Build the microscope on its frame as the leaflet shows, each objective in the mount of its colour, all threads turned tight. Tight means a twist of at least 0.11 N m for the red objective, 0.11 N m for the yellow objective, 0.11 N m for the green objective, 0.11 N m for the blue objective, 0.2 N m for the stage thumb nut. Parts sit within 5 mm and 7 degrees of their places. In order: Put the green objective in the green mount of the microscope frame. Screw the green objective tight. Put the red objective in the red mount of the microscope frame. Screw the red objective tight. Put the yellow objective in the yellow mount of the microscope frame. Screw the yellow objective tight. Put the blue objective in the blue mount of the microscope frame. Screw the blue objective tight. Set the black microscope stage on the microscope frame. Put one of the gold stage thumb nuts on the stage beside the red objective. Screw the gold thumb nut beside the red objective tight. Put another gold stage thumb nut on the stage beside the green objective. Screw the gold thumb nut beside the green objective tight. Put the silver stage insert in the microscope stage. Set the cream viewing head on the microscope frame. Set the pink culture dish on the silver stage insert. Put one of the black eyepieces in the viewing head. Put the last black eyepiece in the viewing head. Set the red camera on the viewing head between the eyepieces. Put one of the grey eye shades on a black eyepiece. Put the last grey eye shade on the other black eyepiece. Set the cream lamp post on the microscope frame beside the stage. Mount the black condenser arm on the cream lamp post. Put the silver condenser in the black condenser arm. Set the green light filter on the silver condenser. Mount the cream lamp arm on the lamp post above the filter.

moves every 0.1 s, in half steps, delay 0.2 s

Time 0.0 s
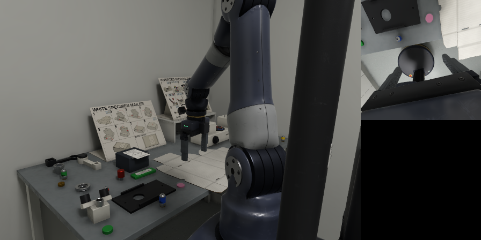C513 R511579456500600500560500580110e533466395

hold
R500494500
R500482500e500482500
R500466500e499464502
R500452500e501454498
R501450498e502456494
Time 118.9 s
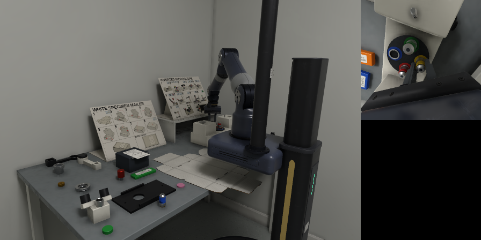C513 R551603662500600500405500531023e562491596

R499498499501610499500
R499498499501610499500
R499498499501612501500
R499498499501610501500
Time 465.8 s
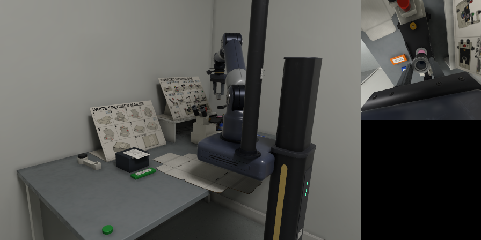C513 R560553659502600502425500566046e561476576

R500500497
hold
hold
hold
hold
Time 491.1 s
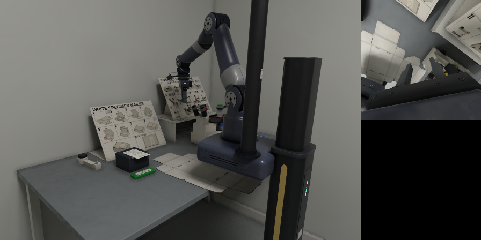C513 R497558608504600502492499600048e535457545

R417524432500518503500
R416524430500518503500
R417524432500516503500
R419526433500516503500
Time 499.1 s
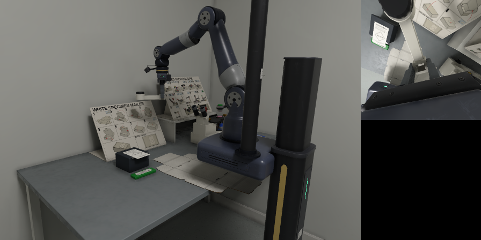C513 R476546588502600500492500600032e532453535

hold
hold
hold
hold
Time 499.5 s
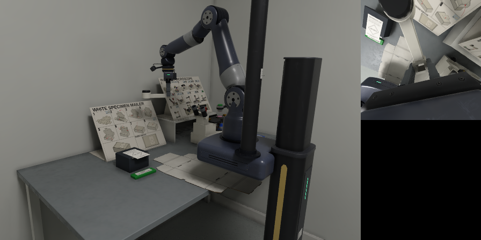C513 R480545591502600500490500600032e533453535

hold
R499500499
hold
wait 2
B500496500
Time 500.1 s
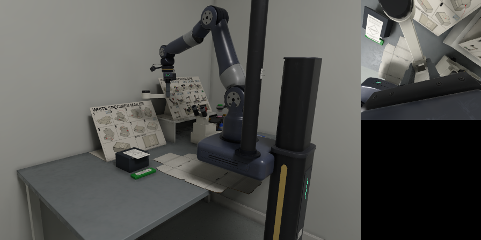C513 R479545591502600500491500600032e533453535

B499485500
B499469499
B499456499
B499447498
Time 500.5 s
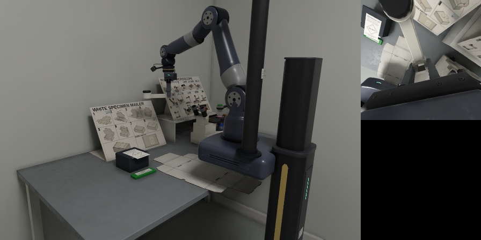C513 R484545595502600501491499600032e538453540

B498444498
B498448499
B499458499
B500471499
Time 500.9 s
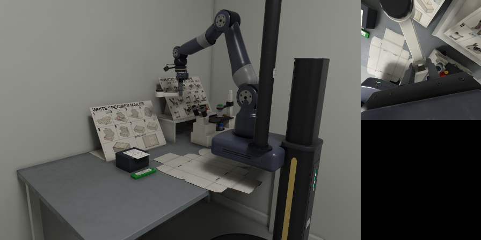C513 R501545613502600500491500600032e554453557

B500486500
hold
hold
hold
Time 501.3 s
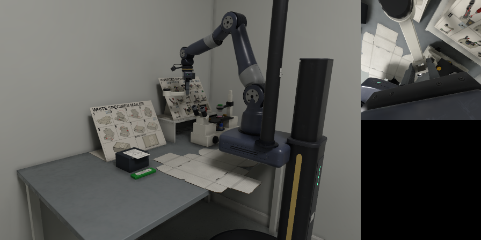C513 R506545619502600500491500600032e559453563

hold
R522492515500494500500
R542486535500488500500
R561480550499482501500
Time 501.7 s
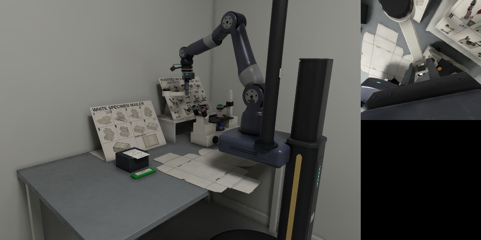C513 R507545620502600501489500599032e560453563

R574478560500478500500
R579478566501476501500
R580478567500476500500
R580478565500476500500
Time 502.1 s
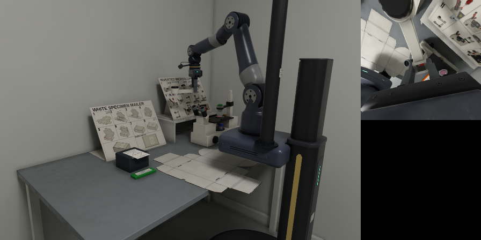C513 R522541633502600501474500596032e565452566

R578480565501476499500
R578482565501476499500
R579484566500476500500
R579484566500476500500
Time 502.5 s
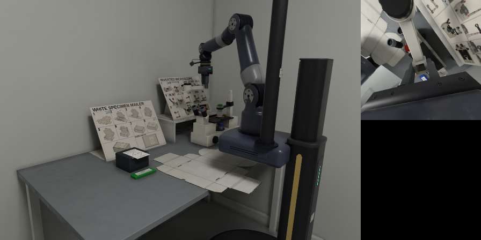C513 R539537647502600501456500590032e570454572

R579486566500476500500
R578486565500476500500
R580490565501476499500
R582494566501476499500
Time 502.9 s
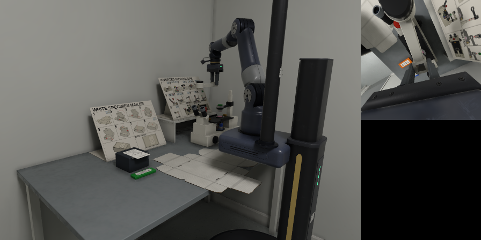C513 R556534662502600501441500580032e575458581

R576500563500478500500
R564510555501482501500
R549520542501486501500
R529518523
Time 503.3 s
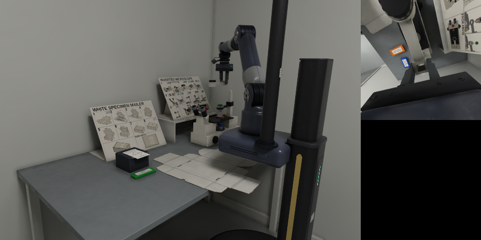C513 R572534676502600502428500570032e581465591

R512514508500498500500
hold
hold
hold
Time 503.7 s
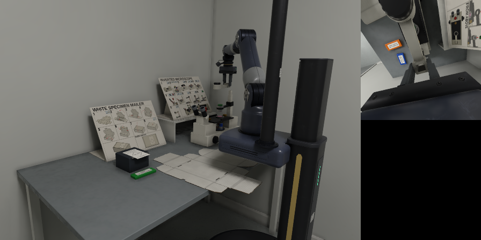C513 R576538680502600503426500567032e582467595

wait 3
R499498496
hold
R499496496
hold
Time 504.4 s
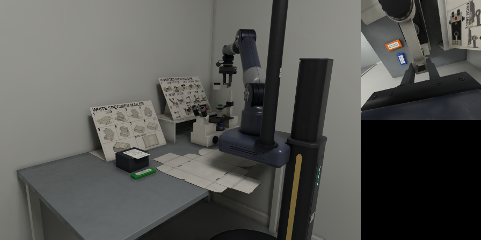C513 R576538679502600503426500567032e582467594

hold
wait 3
R518502508
R535508517497500500500
R536514516
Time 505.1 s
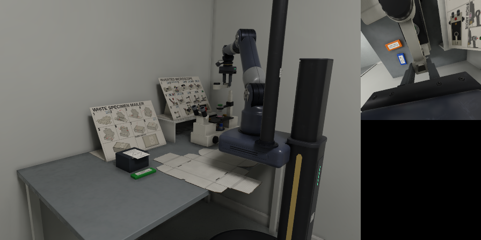C513 R576538679502600503426500567032e583468595

R528518513
R514516506
R504514502
R500514497
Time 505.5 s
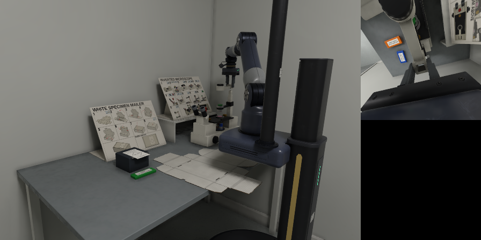C513 R582541683502600501426501567032e585471599

R500516497
hold
R500502497
hold
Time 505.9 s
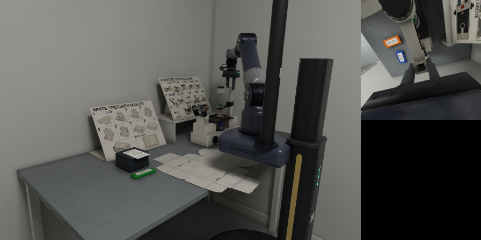C513 R583545683502600502426501567032e585472599

hold
R500512497
R501526499
R501528499
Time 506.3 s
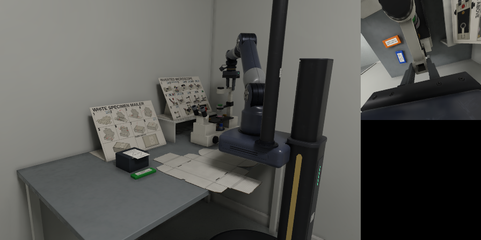C513 R583545683502600502426501567032e585472599

R501518499
R500508497
hold
hold
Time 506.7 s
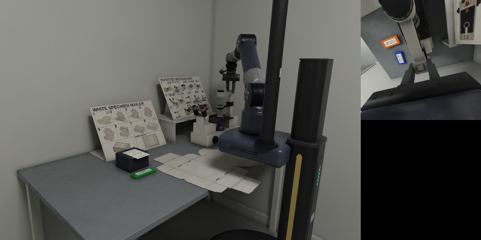C513 R583550684502600501426501567032e585473600

R500500497500500500510
R500500497500500500508
hold
hold
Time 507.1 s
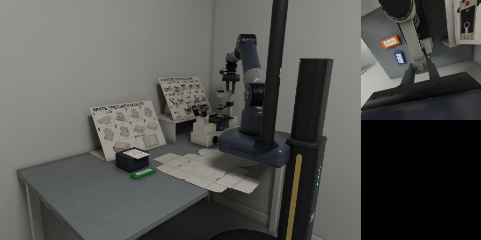C513 R583551683502600502426501567041e585472600

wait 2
R500474497
R499448496500500500518
R499434487
R501434475500500500540
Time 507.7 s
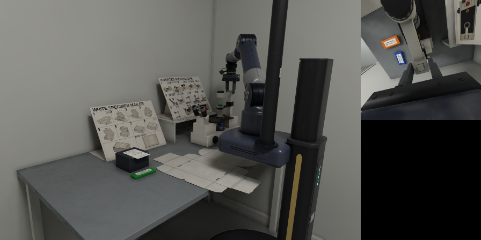C513 R583547683502600502426501567040e585471599

R504438448500500500540
R507446421500500500538
R509454406
R510462401
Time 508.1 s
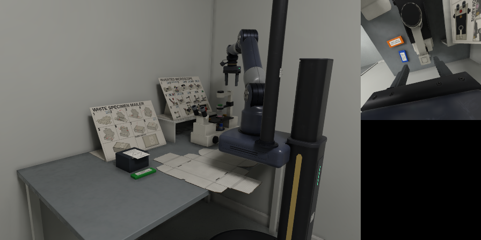C513 R583534676502600502426501567076e586462588

R510468401
R510472401
R508480414
R508484428
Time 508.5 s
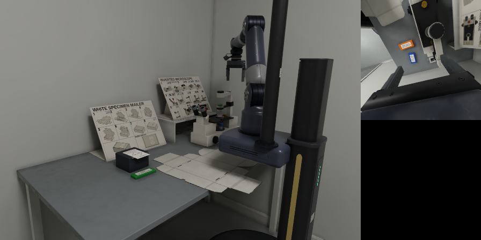C513 R586526655502600502426500567100e587450568

R505490455
R501496477
R500498492
hold
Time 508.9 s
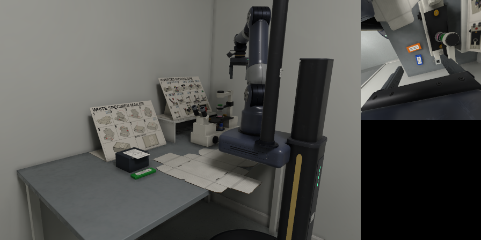C513 R587523641502600502426500567100e587447557

hold
R500500500
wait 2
R500500500
R501500501
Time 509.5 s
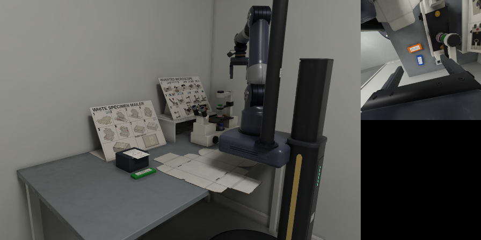C513 R587523641502600502426501567100e587447557

hold
hold
hold
hold
hold
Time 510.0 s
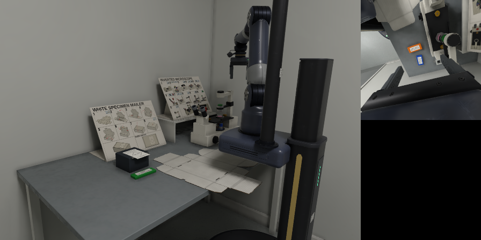C513 R587523641502600502426501567100e587447558

hold
hold
hold
hold
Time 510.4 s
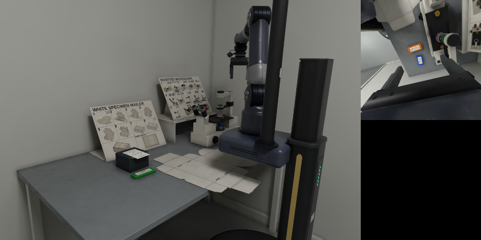C513 R587523641502600502426501567100e587447558

hold
hold
hold
hold
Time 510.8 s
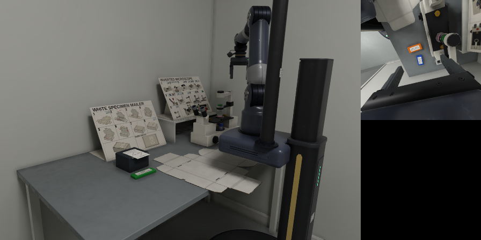C513 R587523641502600502426501567100e587447558

done
